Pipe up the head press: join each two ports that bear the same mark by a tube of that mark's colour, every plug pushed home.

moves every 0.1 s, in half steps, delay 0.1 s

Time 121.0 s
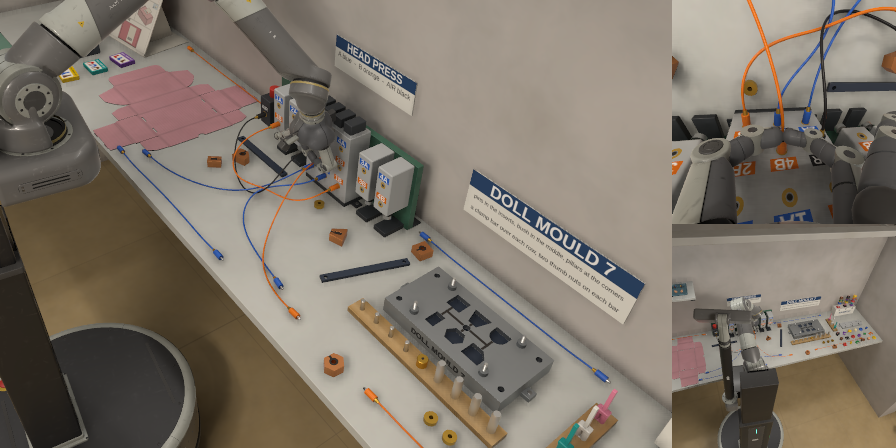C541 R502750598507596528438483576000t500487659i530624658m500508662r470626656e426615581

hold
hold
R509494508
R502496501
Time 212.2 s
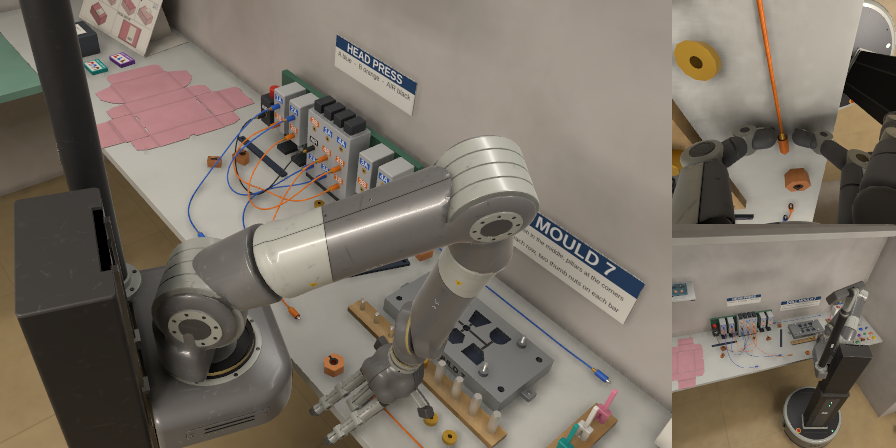C541 R536776437483598514415492448018t500479657i530625657m500520660r470622659e549614400

Rt500503502m500495500
Rt500503501
Rt500504501m500495500r500503497
R497504500t500503501m500495500
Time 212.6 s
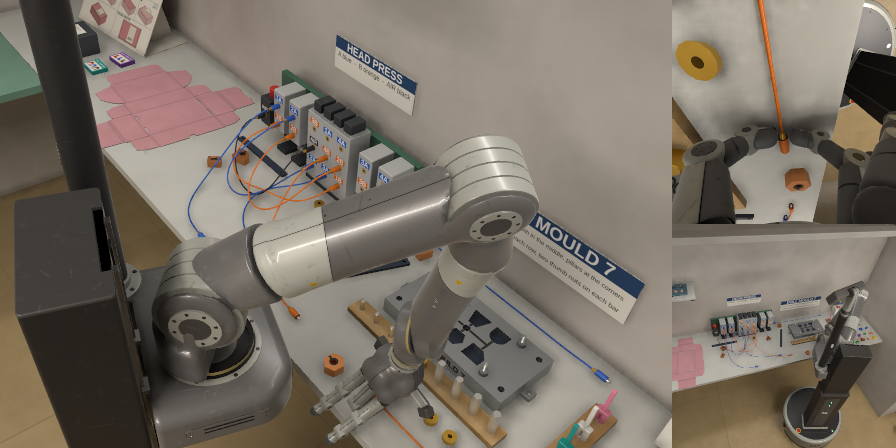C541 R536776437483598514415492448011t500482657i530625657m500516660r470621660e549614400

Rt500503501m500495500
Rm500495500
Rt500499500m500498498
Rt500507495i500496504m500485490r500501499
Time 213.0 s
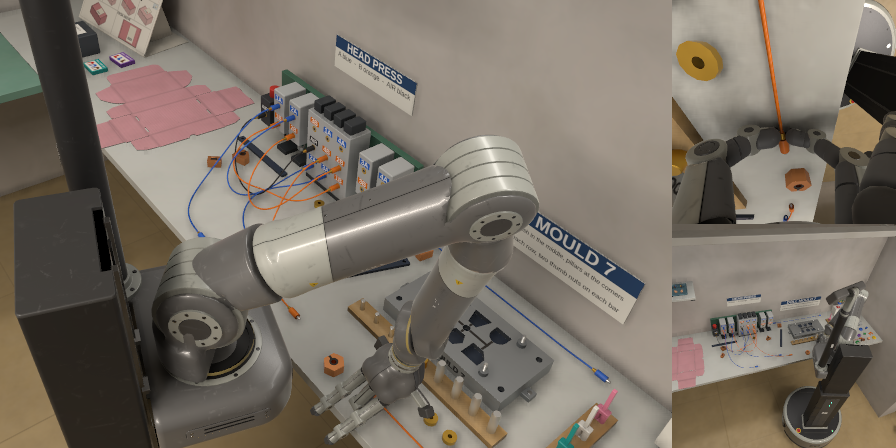C541 R536776437483598514415492448006t500483657i530625657m500512661r470621661e549614400

Rt500515490i500493506m500474480r500498502
Rt500520487i500493506m500470476r500494505
Rt500520488i500492506m500472479r500493506
Rt500518490i500492506m500474482r500491506
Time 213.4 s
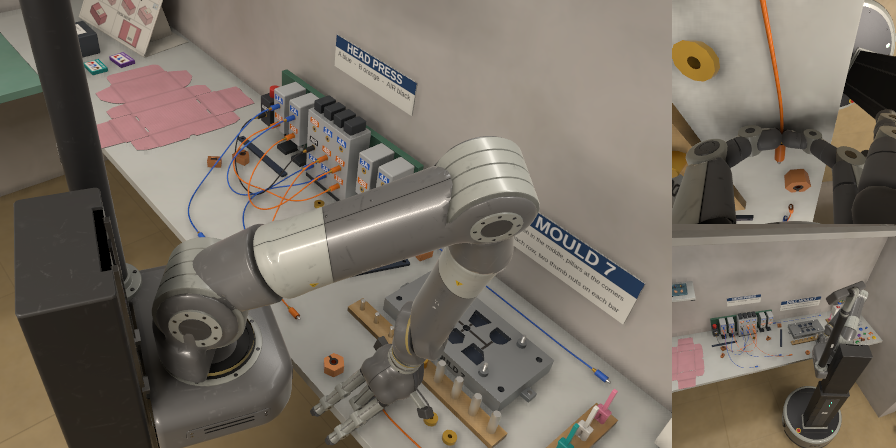C541 R536777437482597514415492448000t500486655i530618663m500507657r470616665e549614400

Rt500514492i500492506m500478486r500491506
Rt500512494i500492505m500480489r500492505
Rt500511495i500492505m500483491r500493504
Rt500509496i500495503m500486492r500496502
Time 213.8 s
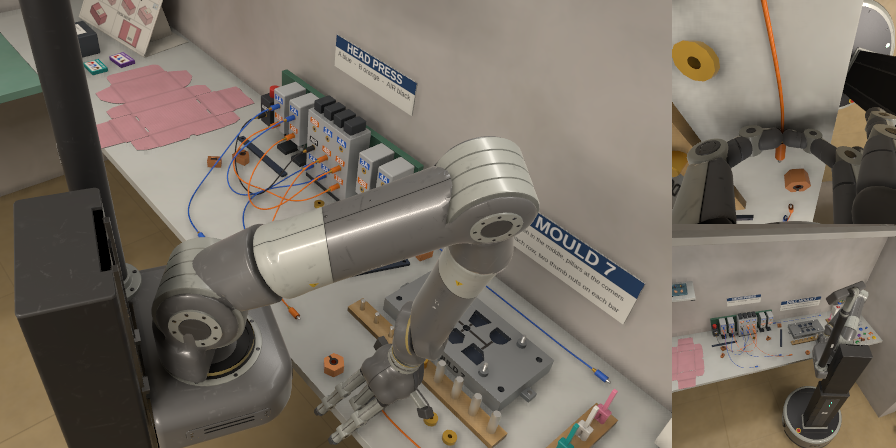C541 R536776437482597513415492449000t500486657i530607670m500507658r470606671e549614400

R500488500t500507497i500497501m500489494r500500499
R498468501t500505498i500502499m500492496r500504497
R502438503t500503499i500505496m500496498r500507496
R510410503i500508495r500508495
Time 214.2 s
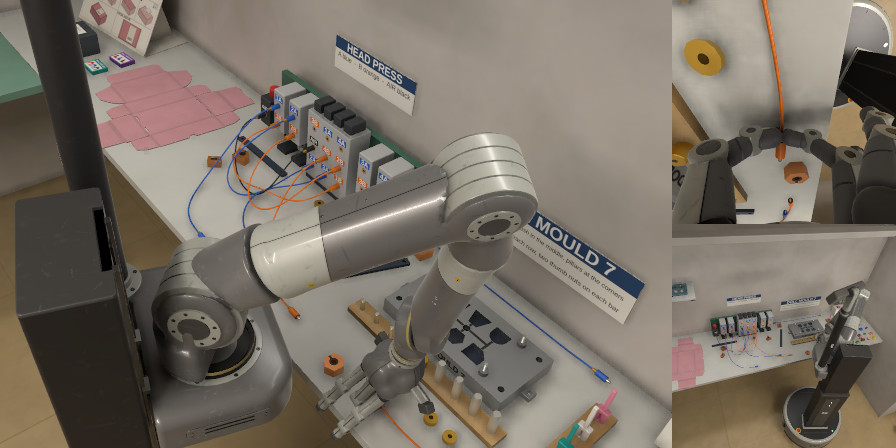C541 R536769437482597513415492449000t500486657i530607670m500507659r470607670e545608395

R520392498m500495498e434434422
R531386495t500504498m500494497e428438424
R517394517501504502500m500493497e435452441
R492410550501510504500t500505498m500492496e457470464
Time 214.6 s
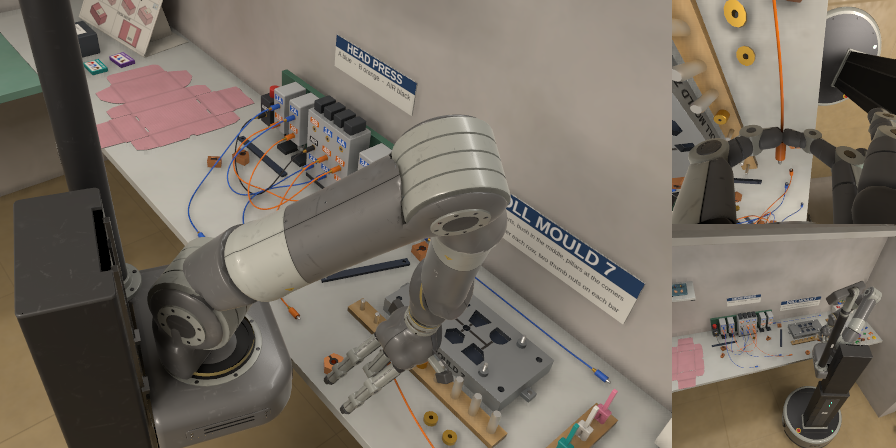C541 R541745438483598513414492450000t500486658i530613666m500507660r470613666e530594380

R465436579501516504500e478480504
R448462596500518503500t500506497m500491495e493482545
R437478604500518503500t500507496m500490494e498484570
R435482605502518503500m500489494e496484577
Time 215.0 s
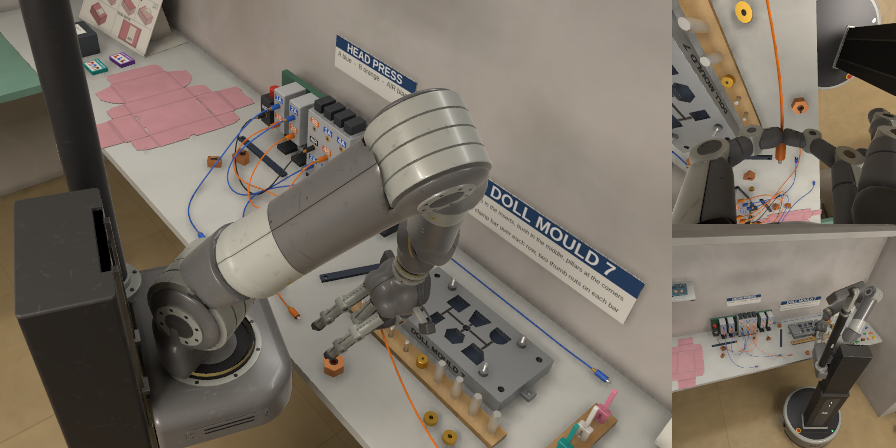C541 R530735457483597515408490461000t500486658i530613666m500507660r470613666e527590389

R434480604502520503500t500508496m500488493e493486579
R436480603502520503500e488488580
R437480604502518503500t500509495i500499501m500487492r500499501
R437480604502518503500m500486491
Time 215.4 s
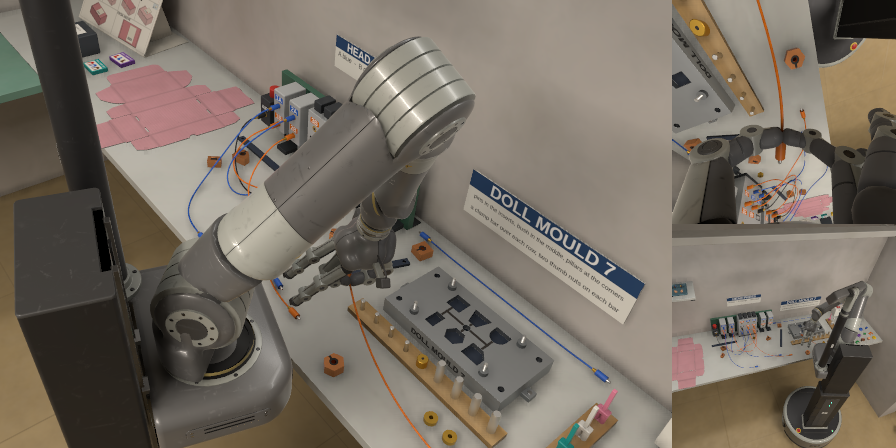C541 R516731480483597517404488475000t500486658i530613666m500507660r470613666e524586407

R437480604502518503500
R436480603500518503500t500510494i500498501m500484490r500498501
R436478603500518503500
R437478604502518503500t500511493m500483489r500498501
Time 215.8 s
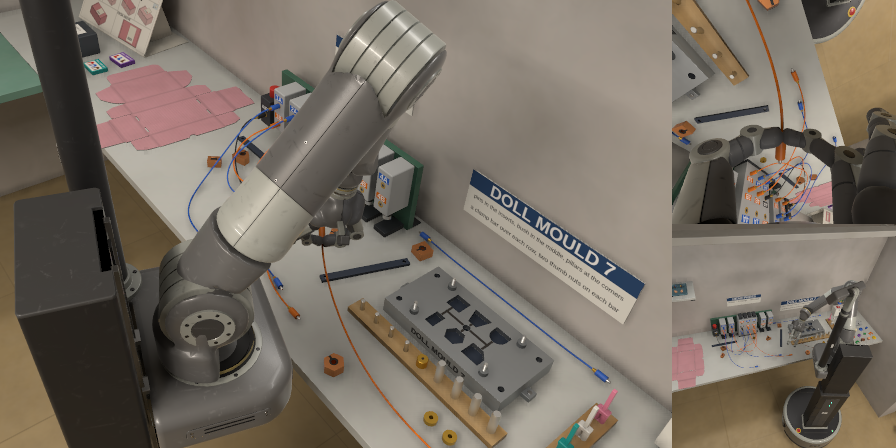C541 R502726503484597519402486489000t500487658i530610668m500507660r470611668e518585425

R439480603504518502500i500499501m500482488r500498501
R437482601502520503500
R439484603502522503500t500512492i500498501m500481487r500498501
R443486605502522503500
